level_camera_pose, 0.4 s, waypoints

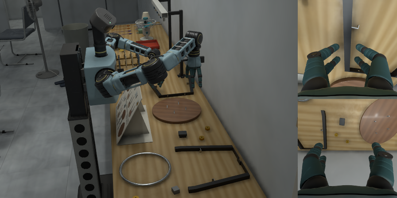R 190 714 1579, 0 100 0, -13 0 99, 112, tips 19 -66 131, 19 66 131, -19 66 131, -19 -66 131. L -7 974 2103, 0 100 0, 96 1 28, 38, tips 19 27 131, 19 -27 131, -19 -26 131, -19 27 131. Base. Camera 1025, -2 46 89, 100 5 0
R547678645500600500487500599112t500500500i500500500m500500500r500500500 L498744776500600500596501528038t500500500i500500500m500500500r500500500 B500500500

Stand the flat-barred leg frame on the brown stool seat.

L498752775500600500596499528030t500493500i500505500m500505500r500495500
